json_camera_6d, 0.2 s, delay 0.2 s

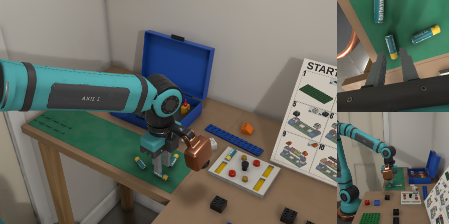R -17 142 1078, 1 80 59, 64 -46 62, 24. Camera 1582, 0 -80 -59
{"arm": {"position": [-0.017, 0.142, 1.078], "rotation": [-0.769, -0.373, 0.518, 0.639, -0.461, 0.616], "gripper": 0.024}}

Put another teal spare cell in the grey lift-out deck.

{"arm": {"position": [-0.021, 0.148, 1.084], "rotation": [-0.774, -0.370, 0.514, 0.633, -0.464, 0.620], "gripper": 0.024}}
